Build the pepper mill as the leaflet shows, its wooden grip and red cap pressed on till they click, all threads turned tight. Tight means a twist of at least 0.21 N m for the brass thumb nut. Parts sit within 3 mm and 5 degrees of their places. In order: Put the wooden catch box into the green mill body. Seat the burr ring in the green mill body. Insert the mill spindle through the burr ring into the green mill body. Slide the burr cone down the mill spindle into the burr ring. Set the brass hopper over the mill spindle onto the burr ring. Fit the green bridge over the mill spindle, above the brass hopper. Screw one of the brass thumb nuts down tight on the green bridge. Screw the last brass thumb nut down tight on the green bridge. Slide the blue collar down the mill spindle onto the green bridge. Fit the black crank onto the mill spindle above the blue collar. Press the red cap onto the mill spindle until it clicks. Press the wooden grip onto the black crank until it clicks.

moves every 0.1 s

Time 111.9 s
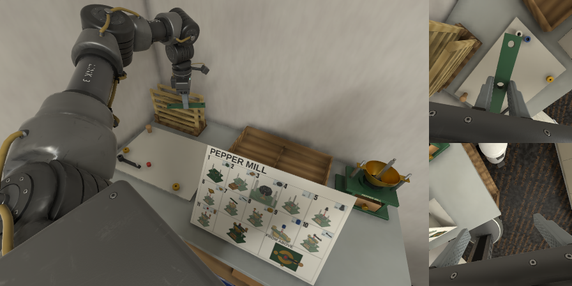C544 R647592255500600500575500433110e637511196 L471611420500600500506500400024e442533368 E542544

hold
hold
hold
hold
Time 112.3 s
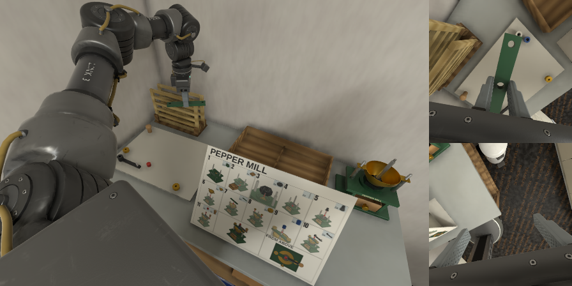C544 R647592255500600500575500433110e637510195 L471611420500600500507500400024e442532367 E542544

B500500495
B500500486
B500500475
R501501498 L502498499 B500500466
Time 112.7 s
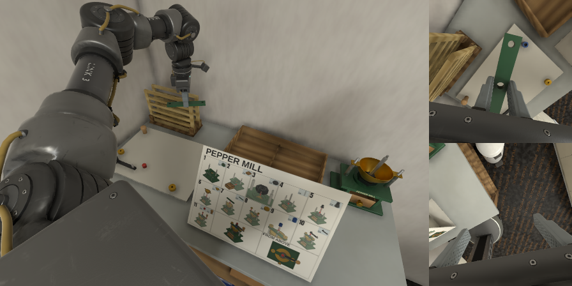C544 R647591255500600500575500433110e637510195 L471611420501600500507500400024e443532367 E542544

R502501497 L503498499 B500500457
B500500448
R501500498 B500500441
L501499499 B500500436
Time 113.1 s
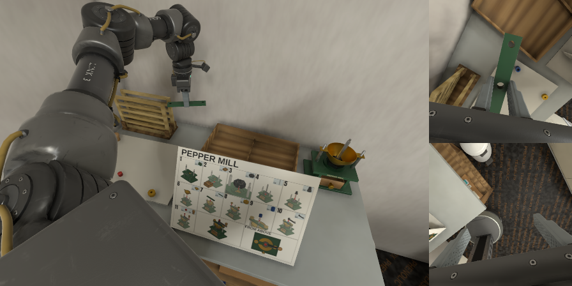C544 R647592254500600500575500433110e637511195 L472611420500600500506500400024e443532367 E542544

B500500430
B500500425
R501500498 L501498499 B500500423
B500500421
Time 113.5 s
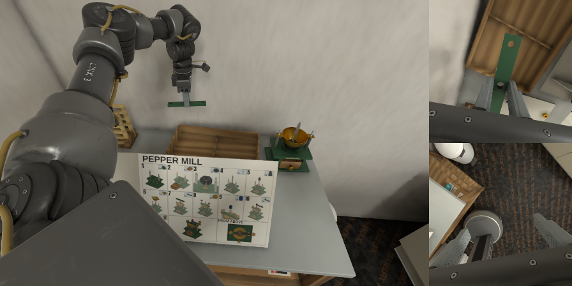C544 R647592254500600500575500433110e637511194 L472611420500600500506500400024e443532367 E542544

B500500420
B500500421
R499499499 B500500423
B500500426
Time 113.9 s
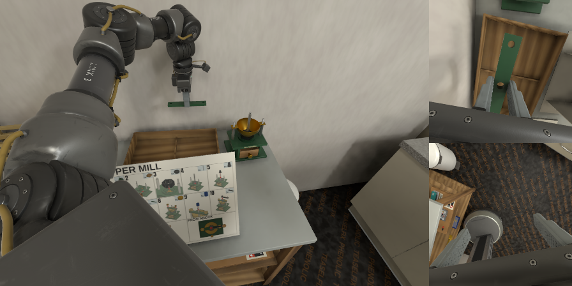C544 R647592254500600500575500433110e637511195 L472611420500600500506500400024e443532367 E542544

B500500430
B500500436
R499500500 B500500443
L498499499 B500500452
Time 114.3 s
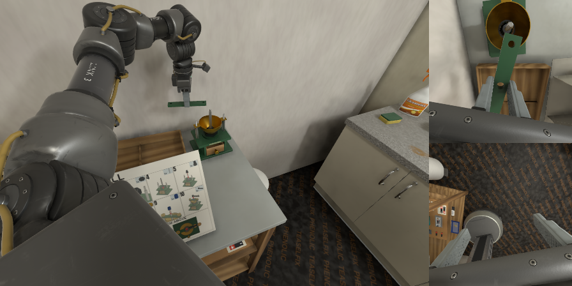C544 R647592254500600500575500433110e636511192 L472611420500600500506500400024e446532368 E542544

B500500460
R499499501 L498499500 B500500469
B500500478
L499499500 B500500488
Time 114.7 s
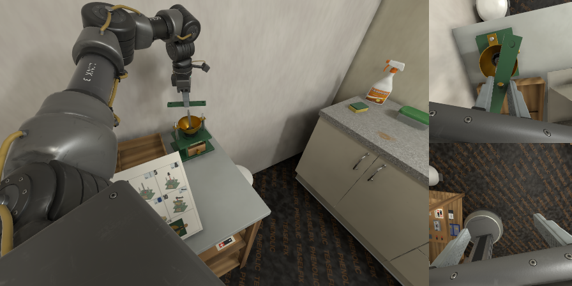C544 R647592255500600500575500433110e637511195 L472611420500600500507500400024e443532367 E542544

R499500501 L498499500
hold
hold
hold
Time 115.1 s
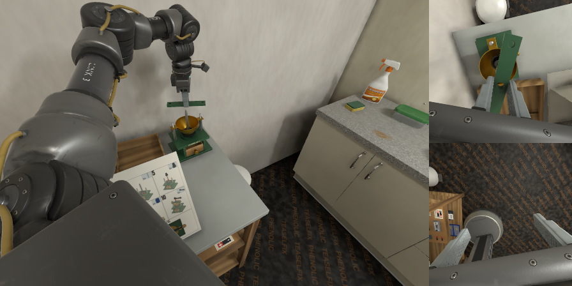C544 R647592255500600500575500433110e637511195 L471611420500600500507500400024e442532367 E542544

hold
hold
L499500500500490500500
L497502502500480500500e501500500
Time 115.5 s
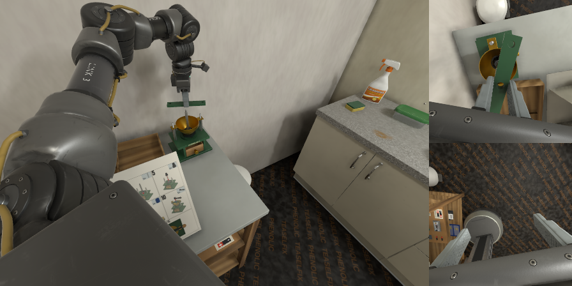C544 R647592255500600500575500433110e637511195 L471611420500600500512500401024e442533367 E542544

L496504503500476500500
L497505503500478500500
L498509501500481500500
L499511501500486500500
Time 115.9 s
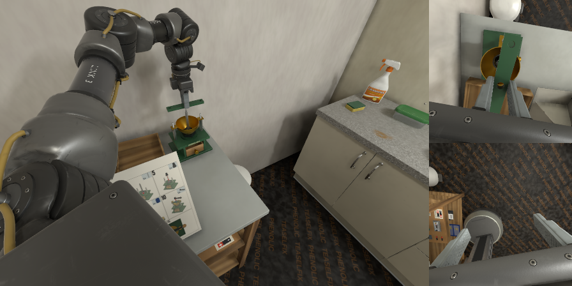C544 R647592255500600500575500433110e637511195 L470614422500600500544500410024e443535368 E542544

L499508500500492500500
hold
hold
hold
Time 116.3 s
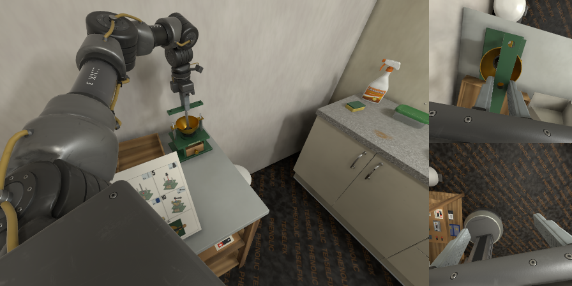C544 R647592255500600500575500433110e637511195 L470616422500600500550500414024e443536368 E542544

hold
hold
L501499499
hold
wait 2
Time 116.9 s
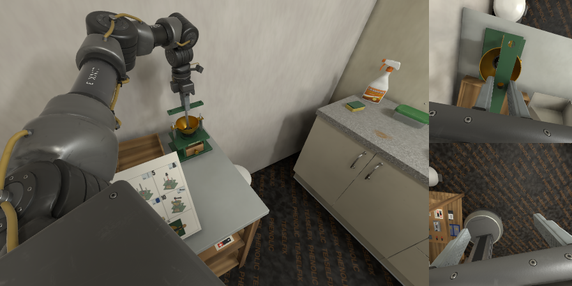C544 R647592255500600500575500433110e637511195 L470616422500600500550500413024e442536368 E542544

L500501500
L499503500
L499505499
L500506499
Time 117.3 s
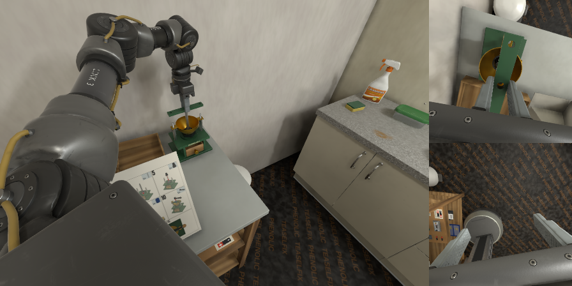C544 R647592255500600500575500433110e637511195 L470618421500600500550500413024e442537368 E542544

L500506500
L500506500
L500510499
L500514499
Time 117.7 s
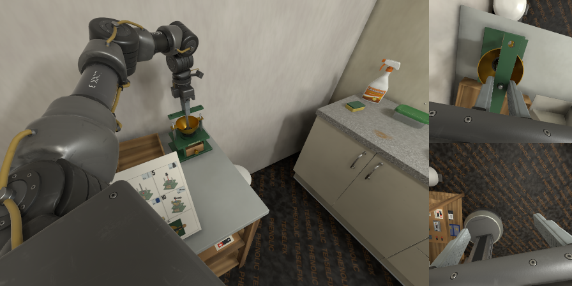C544 R647592255500600500575500433110e637511195 L470622422500600500550500413024e442539369 E542544

L500516500
L500516500
L500512499
L500508499
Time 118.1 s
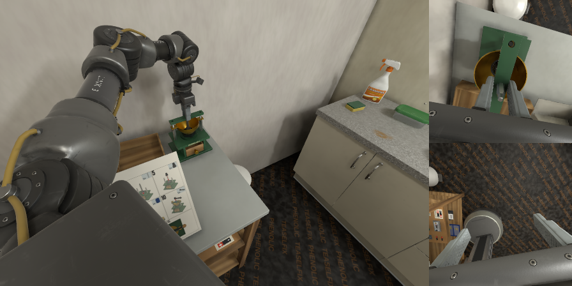C544 R647592255500600500575500433110e637511195 L470629421500600500550500413024e442543369 E542544

hold
hold
hold
L499505499e503498500
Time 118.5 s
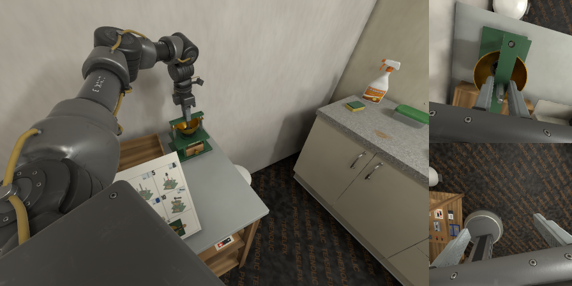C544 R647592255500600500575500433110e637511195 L470630422500600500550500413024e442544369 E542544

L499510499499500501500e505502501
L500509500
L500507500
L499504499
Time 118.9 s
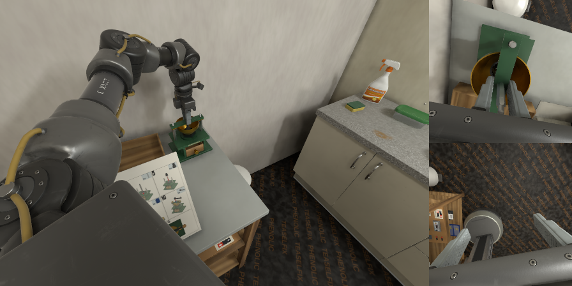C544 R647592255500600500575500433110e637511195 L469634421499600499550500413024e444546369 E542544

L499501499500500500514
L499499499500500500500
hold
hold
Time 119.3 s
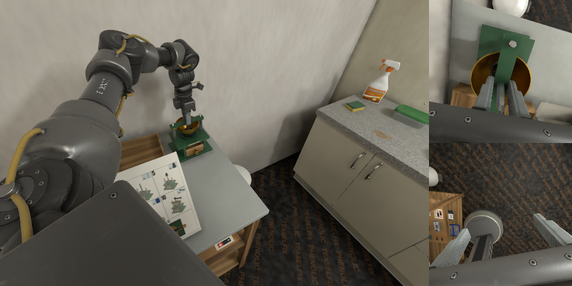C544 R647592255500600500575500433110e637511195 L469634421500600499550500413024e443546369 E542544

hold
hold
L500500499
hold
hold
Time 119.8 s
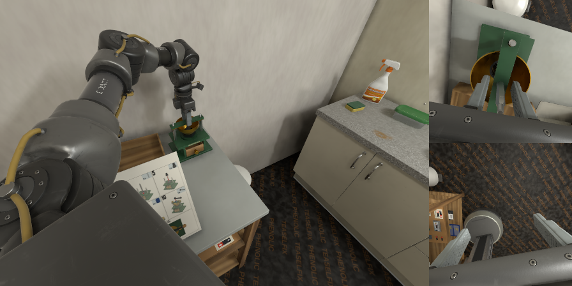C544 R647592255500600500575500433110e637511195 L469634421499600499550500413038e443546370 E542544

hold
L500483500
L500465499
L500453497
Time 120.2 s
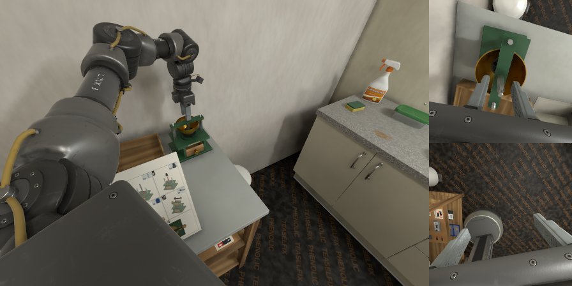C544 R647592255500600500575500433110e637511195 L469625421500600499550500413038e442542369 E542544

L500454491
L502471475500501500500e476477491
L503492459500502500500e463486489
L503507457
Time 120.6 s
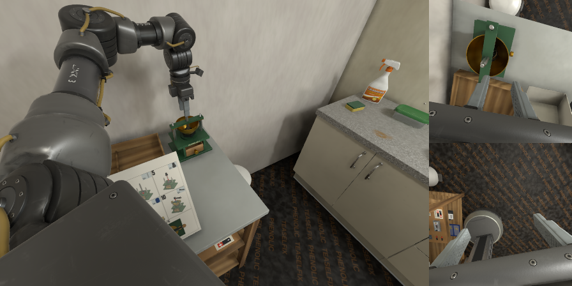C544 R647592255500600500575500433110e637511195 L470615409499600500548500413038e432533366 E542544

L502511466499501500500
L501509481499501500500
hold
hold
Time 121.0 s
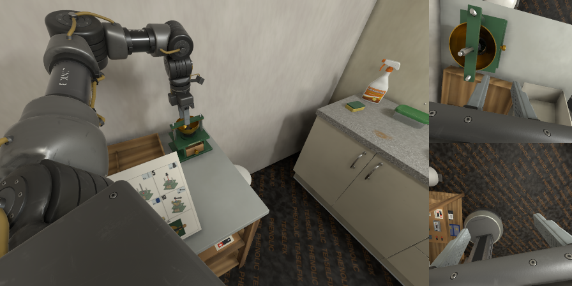C544 R647592255500600500575500433110e637511195 L471618402499600500548500412038e426535364 E542544

hold
hold
hold
hold
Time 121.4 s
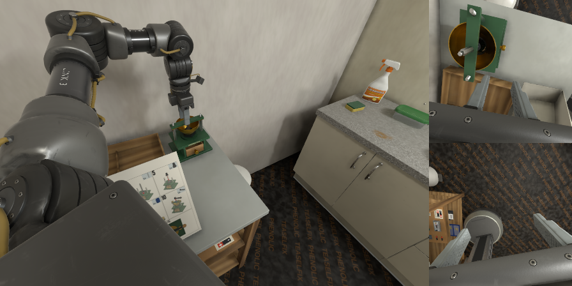C544 R647592255500600500575500433110e637511195 L471618402500600499548500412038e427535364 E542544

L500501500
hold
hold
hold
B500500502
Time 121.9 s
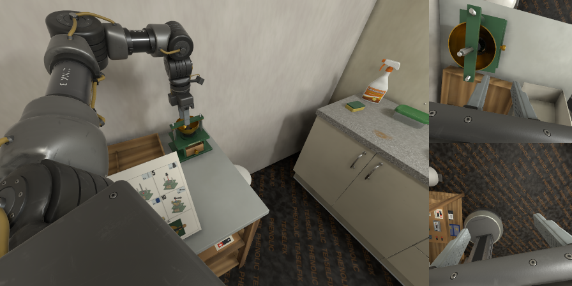C544 R647592255500600500575500433110e637511195 L471618402500600499548500412038e426535364 E542544

B500500508
B500500518
L499500501 B500500528
R498499502 L497500501 B500500537
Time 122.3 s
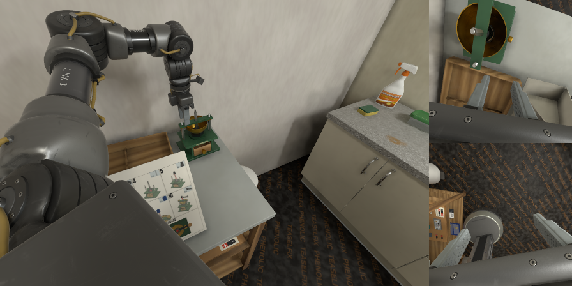C544 R647592255500600500575500433110e636511193 L470618402499600499548500412038e428535365 E542544

R498499502 B500500545
B500500553
L499500500 B500500559
R500500500 L499500499 B500500565
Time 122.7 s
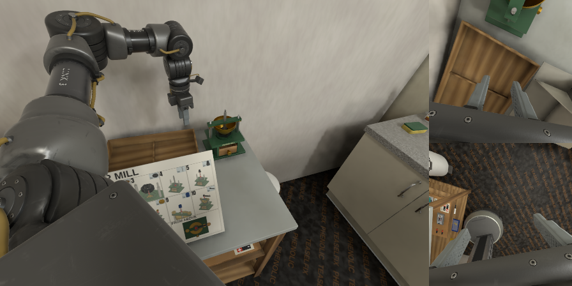C544 R647592255500600500575500433110e637511196 L470618402499600499548500412038e426535364 E542544

B500500570
B500500574
R499499501 L499500500 B500500578
B500500580
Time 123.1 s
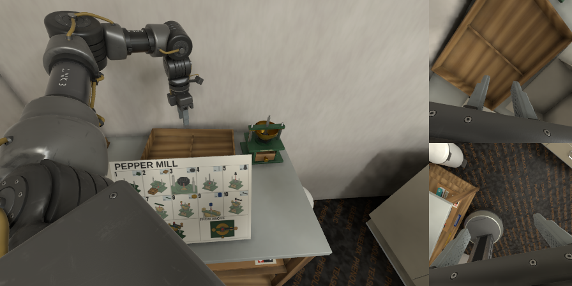C544 R647592255500600500575500433110e637511196 L470618402499600499548500412038e426535364 E542544

B500500579
B500500581
B500500579
B500500576
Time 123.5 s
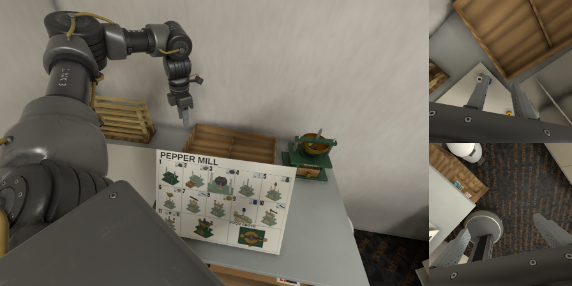C544 R647592256500600500575500433110e636511192 L470618402500600499548500412038e430535366 E542544

B500500572
R500500499 B500500567
B500500562
B500500556
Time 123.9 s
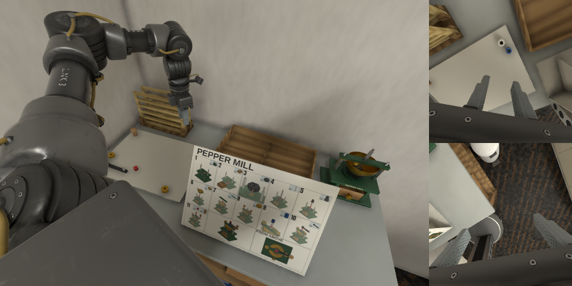C544 R647592255500600500575500433110e637511196 L470618402500600499548500412038e426535364 E542544

B500500548
R500500499 B500500540
L501500500 B500500531
R501500498 L502499500 B500500522
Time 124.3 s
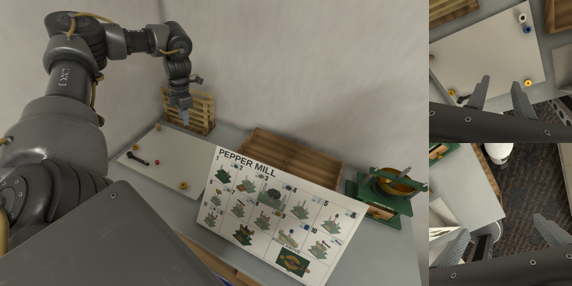C544 R647592255500600500575500433110e637511194 L470618402500600499548500412038e427535364 E542544

L502499499 B500500513
R501500498 L502499499
hold
hold
